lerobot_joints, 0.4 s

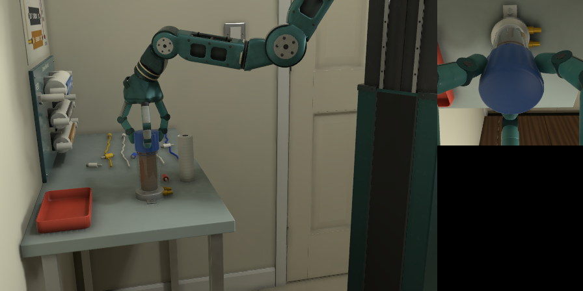R joints 41 24 76 -10 -61 -165, 445 -346 151, 0 -1 -100, -58 81 0, 52, tips 0 -34 152, 31 18 152, -30 17 152. Torso joints 834. Base. Camera 977 670 440, -57 -77 -27, -80 60 -2
{"j1.pos": 41.5, "j2.pos": 23.7, "j3.pos": 76.4, "j4.pos": -9.8, "j5.pos": -61.1, "j6.pos": -165.5, "grip.pos": 35, "thumb_x.pos": 0.0, "thumb_y.pos": -33.7, "thumb_z.pos": 151.8, "index_x.pos": 30.6, "index_y.pos": 17.6, "index_z.pos": 151.9, "middle_x.pos": -29.7, "middle_y.pos": 17.1, "middle_z.pos": 151.9, "t1.pos": 834.0, "forward.pos": 0.0, "left.pos": 0.0, "turn_left.pos": 0.0}

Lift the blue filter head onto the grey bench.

{"j1.pos": 41.9, "j2.pos": 23.9, "j3.pos": 77.6, "j4.pos": -8.5, "j5.pos": -62.7, "j6.pos": -167.0, "grip.pos": 25, "thumb_x.pos": 0.0, "thumb_y.pos": -9.4, "thumb_z.pos": 142.1, "index_x.pos": -0.8, "index_y.pos": 0.0, "index_z.pos": 136.1, "middle_x.pos": 0.6, "middle_y.pos": -0.4, "middle_z.pos": 136.2, "t1.pos": 834.0, "forward.pos": 0.1, "left.pos": 0.0, "turn_left.pos": 0.0}
